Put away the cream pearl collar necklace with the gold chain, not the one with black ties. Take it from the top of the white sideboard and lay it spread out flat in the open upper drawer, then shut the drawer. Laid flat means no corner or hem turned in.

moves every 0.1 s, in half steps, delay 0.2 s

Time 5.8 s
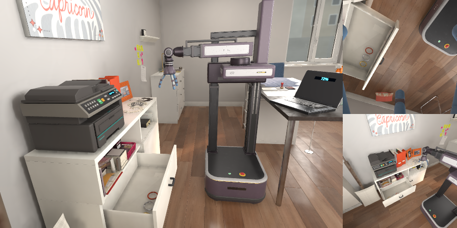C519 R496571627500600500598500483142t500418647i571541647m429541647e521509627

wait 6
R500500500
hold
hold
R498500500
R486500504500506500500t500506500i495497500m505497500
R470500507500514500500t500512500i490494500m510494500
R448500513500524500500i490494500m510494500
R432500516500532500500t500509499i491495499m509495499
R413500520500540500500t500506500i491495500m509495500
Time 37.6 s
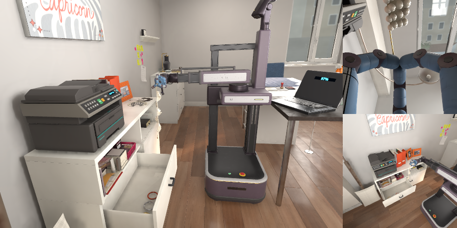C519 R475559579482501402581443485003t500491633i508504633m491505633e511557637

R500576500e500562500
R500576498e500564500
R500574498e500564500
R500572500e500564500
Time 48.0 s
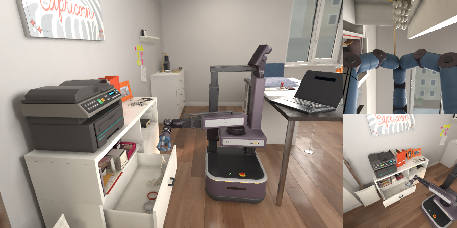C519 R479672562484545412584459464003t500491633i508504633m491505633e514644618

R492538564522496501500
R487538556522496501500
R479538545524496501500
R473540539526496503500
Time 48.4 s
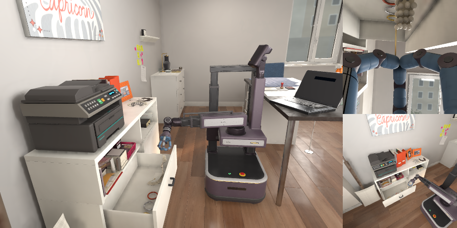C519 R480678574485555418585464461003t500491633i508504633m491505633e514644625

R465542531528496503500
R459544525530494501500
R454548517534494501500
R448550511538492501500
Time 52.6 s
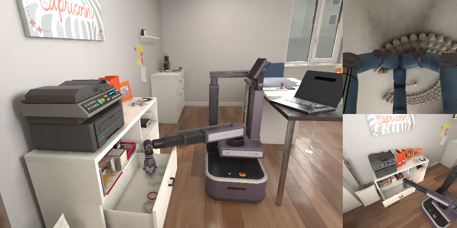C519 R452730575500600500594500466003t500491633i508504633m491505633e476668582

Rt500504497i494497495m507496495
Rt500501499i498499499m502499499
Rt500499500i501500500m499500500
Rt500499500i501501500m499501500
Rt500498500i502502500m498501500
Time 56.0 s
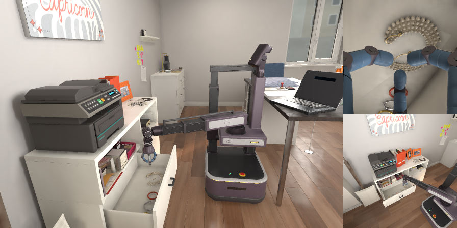C519 R452704575500600500594500466022t500482633i517509633m484510633e476642582

R509494466511508530500
R511490460517508536500t500496500m496502500
R513482456519508540500t500499499
R515476454521508545500
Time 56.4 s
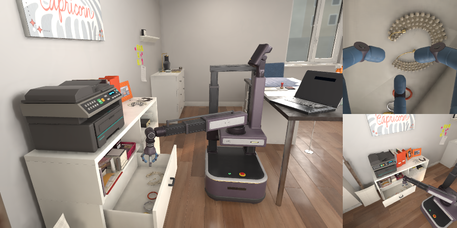C519 R453703571489599504592512463044t500470634i526515633m474515633e482642578

R517468454521508545500
R519462452523508545500
R521454453523508545500
R525448451523508547500
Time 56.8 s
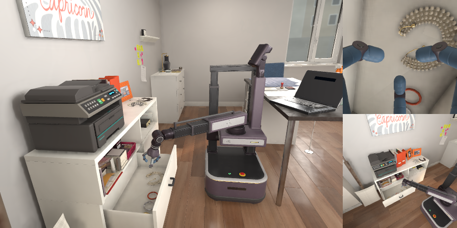C519 R454700564467593516585537462046t500469633i527515633m473515633e495642567

R529440449523508547500
R533436445523508547500
R539432443523508545500
R548428437521510547500
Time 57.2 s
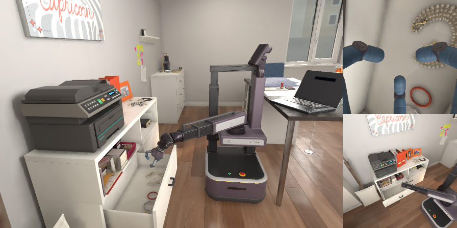C519 R458692557447580529572560465046t500469633i527515633m473515633e509642554

R556424431519512546500
R570426422513514546500
R582432414507516544500
R596450408495518538500
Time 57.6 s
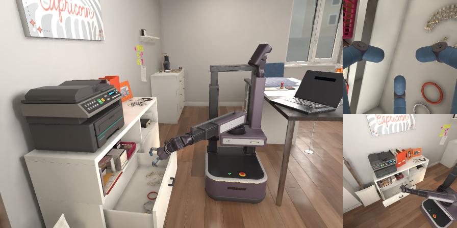C519 R464680548432561541553579469046t500469633i527515633m473515633e523642541

R602470407485518530500
R604496407474520519500
R602518411466520509500
R592538420460518499500
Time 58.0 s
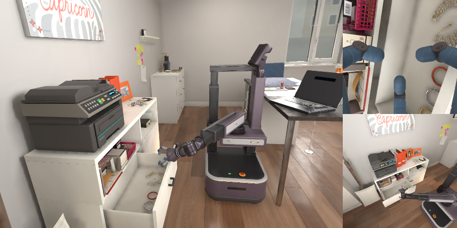C519 R478672534426549546534587463046t500469633i527515633m473515633e538642526

R580550430456518493500
R566558438454516487500
R553560443454516483500
R543560449454514481500
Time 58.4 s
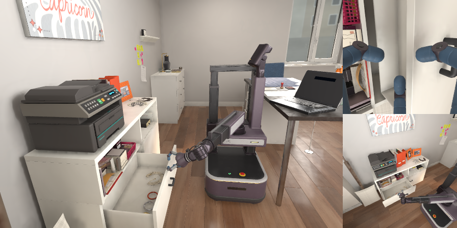C519 R492677522430557542528577443046t500469633i527515633m473515633e549642517

R533558455454514481500
R523554459455514479500
R513552460455514479500
R501546464457512479500
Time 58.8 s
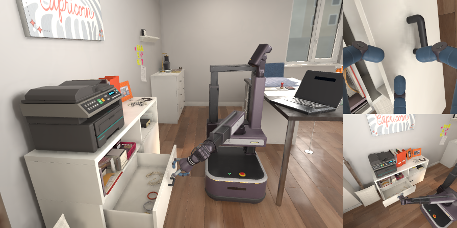C519 R499687513438572532529558424046t500469633i527515633m473515633e551642514

R493540468459510479500
R487532472462508481500
R483524478468506485500
R486514486478504489500
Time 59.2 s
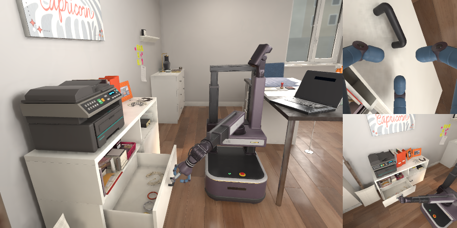C519 R500694507448584517529536411046t500469633i527515633m473515633e547642516

hold
R496502496
hold
hold
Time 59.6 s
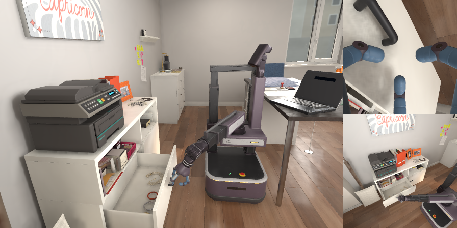C519 R498697505453588508528524407046t500469633i527515633m473515633e542643519

hold
R482500504
R462500507
R440500510
R426500512
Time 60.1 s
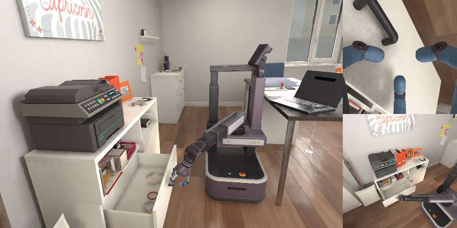C519 R497697505453588508528524407046t500469633i527515633m473515633e542643519

R414498516
R398498515
R390498517t500498501
R385500519t500497501
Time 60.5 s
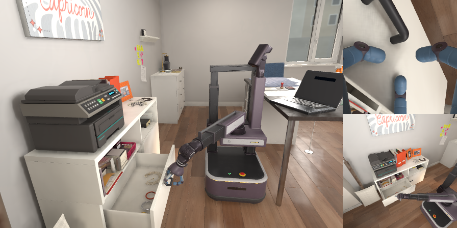C519 R487697507454588508527523407045t500471632i527515633m474516633e534642520

R383500519
R383500519t500496501m498498500
R385500519
R385500519t500495502m497498500
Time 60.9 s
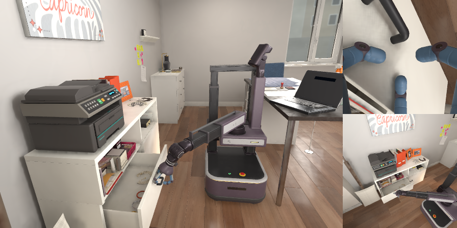C519 R472697509454588508527523407044t500471632i527515633m474517632e520642521

R387500519
R387500519t500494502
R387500519m497498501
R385500519t500494502
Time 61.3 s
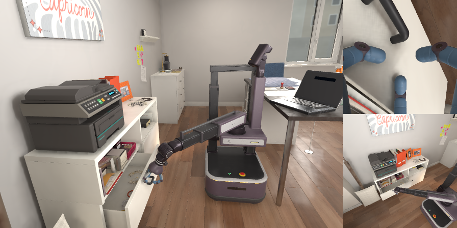C519 R458697512454588508527523407044t500471632i527515633m474516632e505642523

R385500521
R385500521t500493502m496498501
R393500519
R403500520
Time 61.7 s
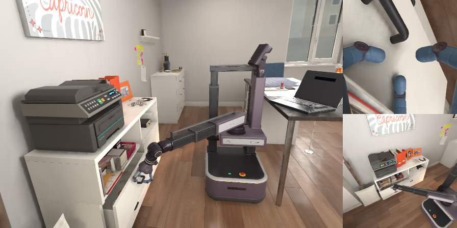C519 R440697515454588508527523407045t500470632i527515633m474516633e491642524

R420500516t500493502
R438500514
R456500511
hold
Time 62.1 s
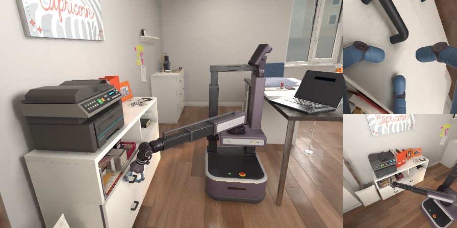C519 R428697517454588508528523407045t500470632i527515633m474515633e478642526

Rt500493502
hold
hold
R504500502t500492502
R530500499m495498500
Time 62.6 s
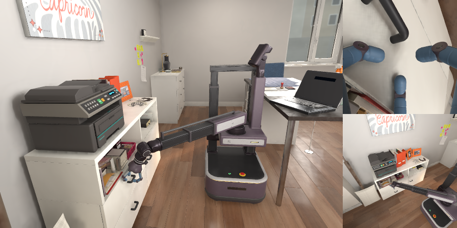C519 R426697517454588508527523406045t500470632i527515633m474516633e475642526

R566500492
R598502482
R609502479t500504499m502501500
R599502478t500506499
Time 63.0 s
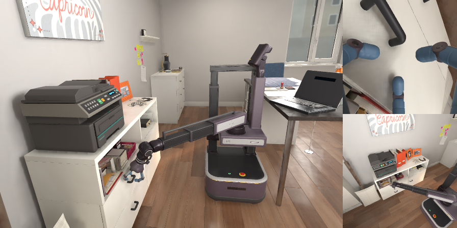C519 R430696518453588509527523407052t500462634i527515633m470514633e478642527

R568502484t500506499m503501500
Rt500503499m502501500
R516502496
hold
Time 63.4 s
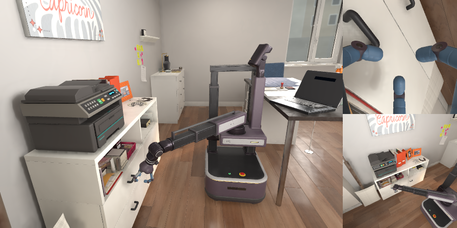C519 R444696514453588508529524407047t500468633i527515633m472515633e492642525

R500500502
R498500504500502500500
hold
hold
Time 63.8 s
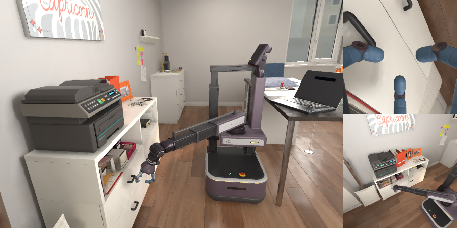C519 R446697514453588508528524407047t500468633i527515633m473516633e494642524

hold
hold
hold
hold
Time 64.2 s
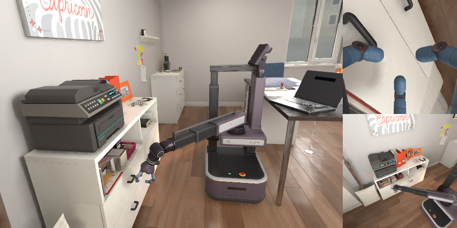C519 R445697514454588508528524407047t500468633i527515633m473516633e494642524

hold
hold
hold
hold
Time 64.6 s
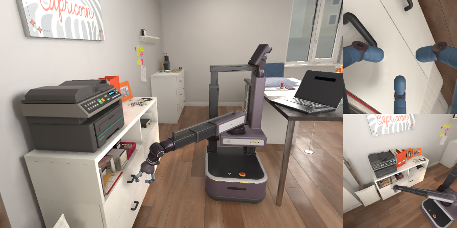C519 R445697514454588508528524407047t500468633i527515633m473516633e494642524

done
